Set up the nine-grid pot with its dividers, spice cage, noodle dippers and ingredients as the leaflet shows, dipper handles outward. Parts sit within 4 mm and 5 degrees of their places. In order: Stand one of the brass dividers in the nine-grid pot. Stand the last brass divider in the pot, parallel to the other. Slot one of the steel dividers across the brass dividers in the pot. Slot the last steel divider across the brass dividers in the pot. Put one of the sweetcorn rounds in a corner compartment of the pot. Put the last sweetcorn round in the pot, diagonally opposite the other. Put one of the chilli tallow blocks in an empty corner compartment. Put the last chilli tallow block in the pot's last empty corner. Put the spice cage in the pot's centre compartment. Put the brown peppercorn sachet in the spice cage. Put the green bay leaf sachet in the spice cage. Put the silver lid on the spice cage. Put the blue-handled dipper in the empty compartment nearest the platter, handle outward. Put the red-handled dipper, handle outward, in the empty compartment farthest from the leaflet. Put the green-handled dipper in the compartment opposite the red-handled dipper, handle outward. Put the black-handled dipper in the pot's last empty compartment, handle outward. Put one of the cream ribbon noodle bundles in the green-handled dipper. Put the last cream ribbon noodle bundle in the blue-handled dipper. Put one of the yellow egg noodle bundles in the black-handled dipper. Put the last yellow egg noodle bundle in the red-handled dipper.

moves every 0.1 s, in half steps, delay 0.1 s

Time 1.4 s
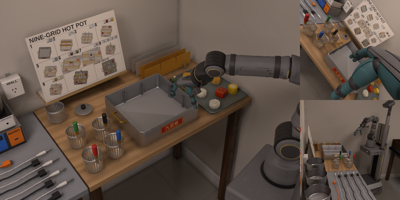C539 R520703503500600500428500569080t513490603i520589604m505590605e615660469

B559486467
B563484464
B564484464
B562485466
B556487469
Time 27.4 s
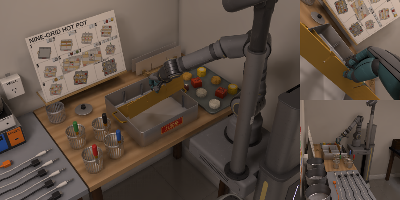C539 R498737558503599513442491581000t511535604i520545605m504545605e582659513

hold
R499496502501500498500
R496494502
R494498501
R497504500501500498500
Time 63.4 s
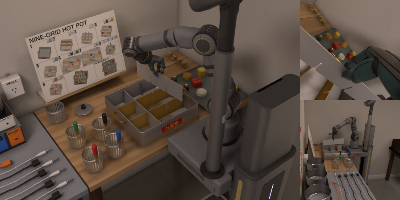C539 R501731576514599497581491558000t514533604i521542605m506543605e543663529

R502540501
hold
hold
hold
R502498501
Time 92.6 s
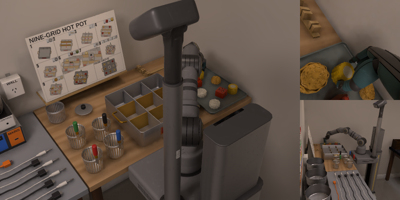C539 R553771637500600500564500577034t513511604i513578607m505537562e531697542

hold
Rt500502500
Rt500502500
Rt500503500
hold
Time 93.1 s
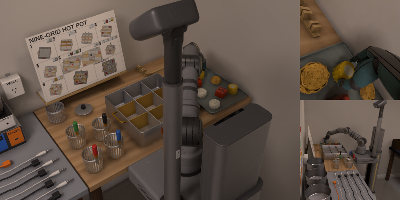C539 R553771637500600500564500577032t513514605i513582606m505537562e531697542

hold
Rt500502500
hold
Rt500502500
Rt500502500
hold
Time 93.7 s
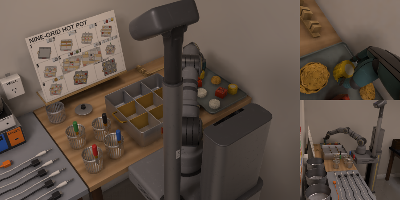C539 R553771637500600500564500577030t513517605i513582606m505537562e531697542

Rt500502500
hold
Rt500502500
Rt500502500
Rt500502500
Rt499502500
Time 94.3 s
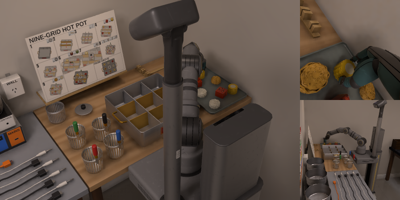C539 R553771637500600500564500577028t513519605i513582606m505537562e531697542

Rt499502500
Rt500503500
hold
Rt500503500
Rt500484500i500495500
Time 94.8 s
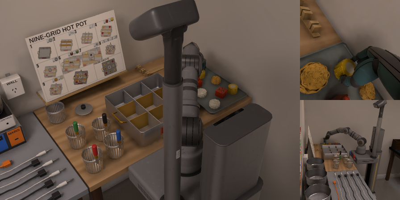C539 R553771637500600500564500577025t513522605i513583606m505537562e531697542

Rt500476499i500495499
Rt500478499i500496499
Rt500489499
hold
hold
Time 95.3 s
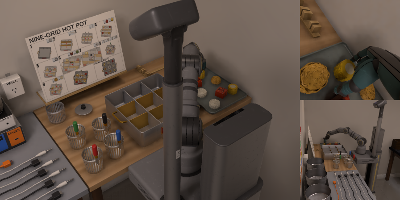C539 R554771637500600500564500577043t513501604i513577605m505537562e531697542

Rt500501500
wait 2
Rt500506500i500494500
hold
Rt500506500i500494500
Rt500505500i500494500
Ri500495500
Rt500504500i500495500
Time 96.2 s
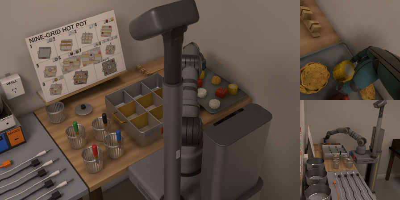C539 R554771637500600500564500577032t513508604i513570605m505537562e531697542

Rt500504500i500495500
Rt500504500i500495500
Rt500504500i500495500
Ri500497500
Rt501509499i501491499m500500498
Rt501516498i501485497m500500497
Rt501516498i502484497
Rt501518497i502483496m500500497
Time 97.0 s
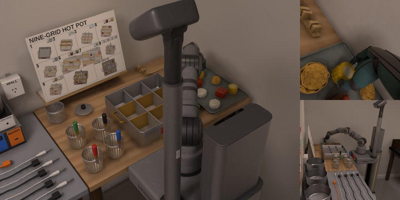C539 R554771637500600500564500577024t513513604i513563605m505537560e531697542

hold
Rm500500497
hold
hold
R500472500m500500498
R498444499
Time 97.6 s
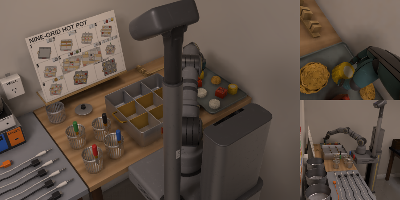C539 R553770637500600500564500577023t513514604i513563605m505537556e531697541

R491404496
R478384486m500500498
R450388467500498500500
R420410447498494499500
R394444431498492499500
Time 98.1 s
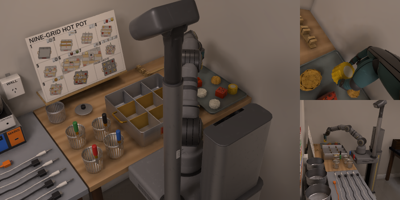C539 R547751633500600501563500578023t513514604i513563605m505537554e528685535

R380468423497490500500
R376486419499490502500
R374492418499490502500
R372494417500490500500e465452436
R371494416498490499500
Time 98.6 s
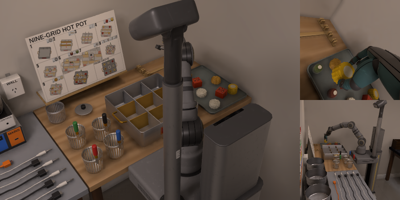C539 R523747618500600501557500582023t512514604i513563605m505537553e518672521

R374494415498490499500
R372494417497490500500
R372494417499490502500
R372494417499490502500
R374494418499490502500
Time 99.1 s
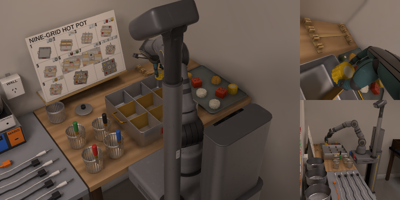C539 R498746601500600500552500586023t512514604i513563605m505537553e513666511

R374494418498490499500
R374494418498490499500
R374494418498490499500
R376498419499490502500
R379506422499490502500
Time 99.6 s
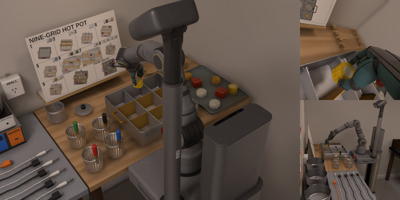C539 R472744584500600500546500589023t512514604i513563605m505537553e508665505

R398528433
R420554447500494500500
R448580466
R470596480
R486600492
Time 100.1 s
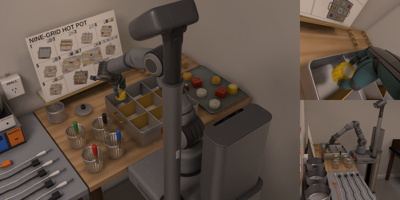C539 R457755574500600500542500591023t512514604i513563605m505537553e500668507

R497596498e469532534
R500578500
R503558500
R501534498
hold
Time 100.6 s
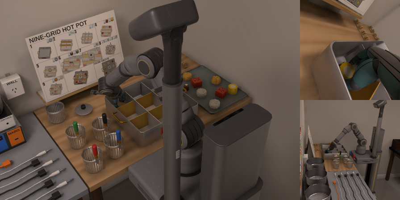C539 R456770574500600500542500591023t512514604i513563605m505537553e495673512

hold
hold
Rt502517497i501484497m500501499
hold
hold
hold
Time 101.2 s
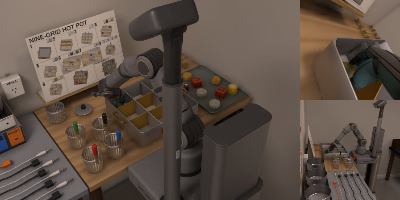C539 R456771574500600500542500591023t513514604i512563605m505538553e495673512

R502500504
hold
hold
hold
hold
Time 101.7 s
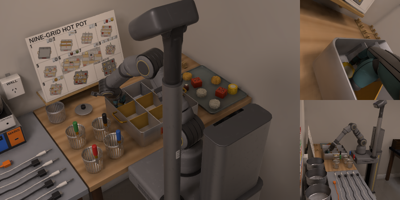C539 R456771574500600500542500591026t513513605i512564605m505538553e495673512

Rt501509499i501492499
Rt499500500i500499500
Rt500499500i500501500
Rt500499500i500501500
Rt500499500i500502500
Rt500498500i500502500
Rt500495500i500506500m500499504
Rt500495500m500498506
Rt500498500m500499507
Ri501501500m500500505
Rm500500504
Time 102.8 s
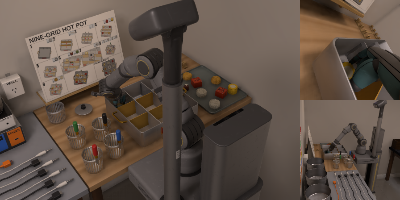C539 R456771574500600500542500591034t513507605i512571606m505536559e495674512

hold
Rm500500502
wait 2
R502474501
R503446500
R513410502
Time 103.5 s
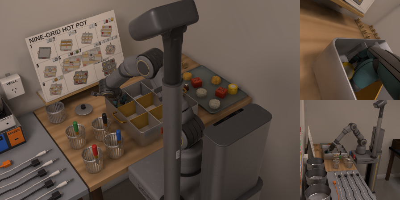C539 R456770574500600500542500591033t513508605i513571606m505536562e496672511

R526392505500502500500t500497500i500503500
R559400514500516500500t500496500i500504500
R590422520500532500500
R618454526498544499500
R632478527498548499500
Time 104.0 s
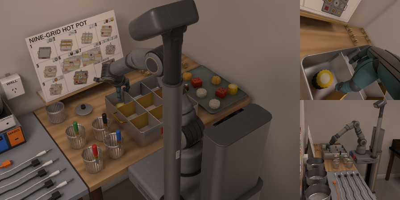C539 R466752576500600501550500586038t513504605i513574606m505536562e505665504

R640494530498548499500
R643500530500548500500
R643502530500548500500
R643502530500546500500
R642500531500546500500
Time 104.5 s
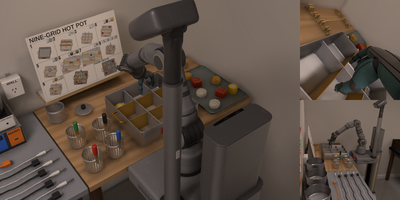C539 R493750582500600500576500565039t513504605i513575606m505536562e511664504

R642500531500546500500
R642500531500548500500
R643502530500548497500
R643502530500548497500
R643502530500546497500
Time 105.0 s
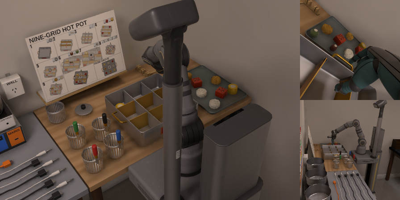C539 R522750588499600500593501538039t513504605i513575606m505536562e515665509

R643500530500546500500
R643500530500546500500e530526550
R642502531500546500500e534532555
R642502531501546498500e537538560
R642502531501546498500
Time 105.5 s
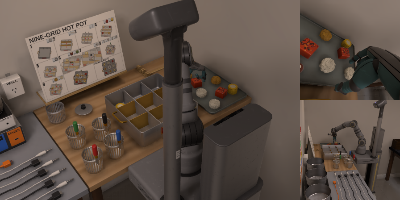C539 R550751593499600499600501506039t513504605i513575606m505536562e520671520

R641502528501546498500
R641502528501548498500
R641504528501548498500
R634512528501546498500
R621524526500542500500
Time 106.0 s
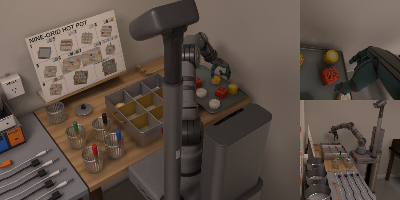C539 R578751599500600500596500473039t513504605i513575606m505536562e530684534

R588538519500530500500
R559546512
R528536506
hold
hold
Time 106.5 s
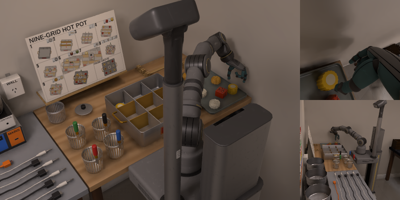C539 R593758602499600499591500458039t513504605i513575606m505536562e538698540

hold
hold
hold
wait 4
R487512508
R476526515503500500500
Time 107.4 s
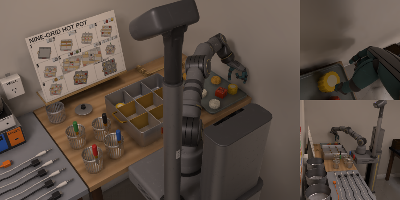C539 R593759603500600500591500458039t513504605i513575606m505536562e538698540

R475546516
R483556512t500503500i500498500
R494556505500500500500t500505500i500496500
R496546502
R498530499t500504500i500496500
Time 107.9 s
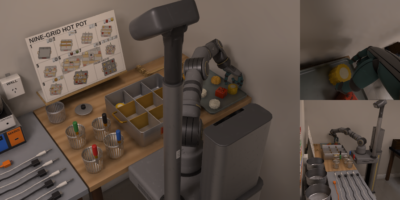C539 R590769605500600500591500458034t513508605i513572606m505536562e537702543

Rt500503500i500496500
Rt500503500i500496500
Rt500504500i500496500
Rt500504500i500495500
Rt500504500i500495500
Rt500502500i500497500
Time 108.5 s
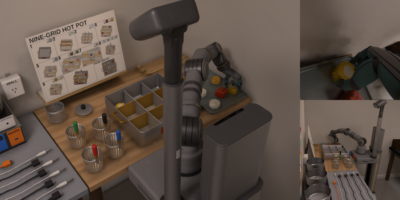C539 R590771605500600500591500458026t513512605i513566606m505536562e537703543

Rt500508499i500492499m500500498
Rt501515497i501486497m500500497
Rt501516497i501484497
Rt501518496i502483496m500500497
Rt501517497m500500497
Ri502483496
